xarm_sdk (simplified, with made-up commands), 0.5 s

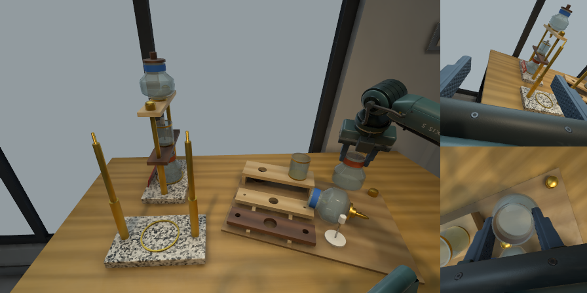R 385 -617 144, 21 -30 -93, -82 -57 0, 49. L 399 275 269, 84 -54 -7, -52 -84 16, 110. Base. Head -28 29. Camera 110 -43 463, 78 -41 -48, -47 -88 0
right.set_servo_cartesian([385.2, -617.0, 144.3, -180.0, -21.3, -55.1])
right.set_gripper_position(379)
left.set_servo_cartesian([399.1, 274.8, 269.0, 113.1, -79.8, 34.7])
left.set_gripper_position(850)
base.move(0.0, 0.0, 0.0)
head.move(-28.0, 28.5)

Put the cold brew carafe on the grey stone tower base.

right.set_servo_cartesian([389.1, -519.9, 217.8, -180.0, -21.4, -47.9])
right.set_gripper_position(303)
left.set_servo_cartesian([399.1, 275.1, 268.9, 113.0, -79.8, 34.8])
head.move(-27.9, 28.5)
